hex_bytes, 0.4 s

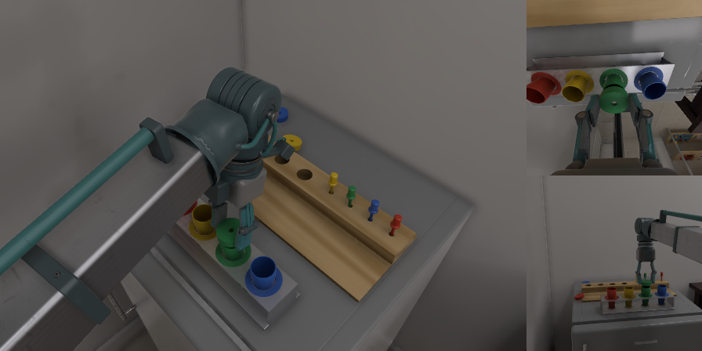R -55 527 369, -13 98 -12, 70 0 -72, 46. Camera 652, -1 74 68, 100 1 0

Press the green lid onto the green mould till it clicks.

82B7FF8F57F77D5802AA9
